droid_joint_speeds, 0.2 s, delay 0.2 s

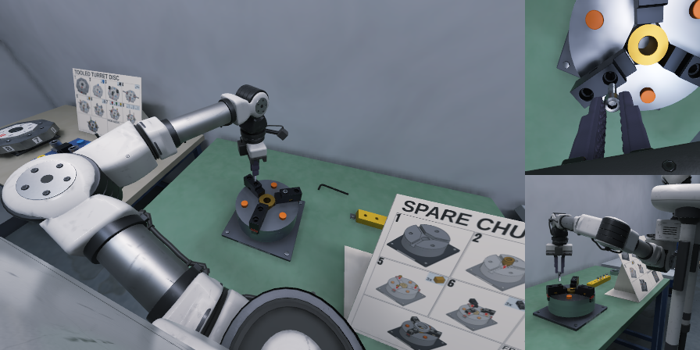R joints -86 110 81 110 69 91 -154, 639 205 223, 0 0 -100, -79 -61 0, 15. Torso joints 668. Base. Camera 247 29 613, 67 25 -70, 35 -94 0

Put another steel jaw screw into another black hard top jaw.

[0.02, -0.04, 0.07, 0.03, 0.06, -0.06, -0.02, 1.00, 0.000, 0.000, 0.000, 0.00]
